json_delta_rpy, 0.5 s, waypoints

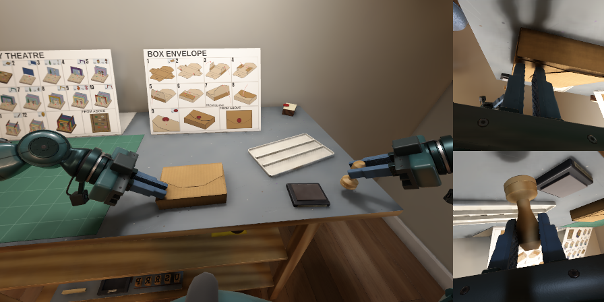R 384 -339 83, 49 59 -64, -77 63 -1, 23. L 399 113 49, 3 -77 -64, 100 2 2, 10. Base. Head -6 38. Camera 114 -9 374, 78 -8 -62, -10 -99 0

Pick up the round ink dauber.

{"right": {"position": {"x": 1.0, "y": 92.8, "z": -13.0}, "rotation": {"roll": 0.0, "pitch": 0.1, "yaw": 18.1}, "grip": 0.00}, "left": {"position": {"x": -0.8, "y": 0.3, "z": -6.2}, "rotation": {"roll": 1.1, "pitch": 0.4, "yaw": -0.1}}, "base": {"forward": -0.2, "left": 0.1, "turn_left": 0.0}}
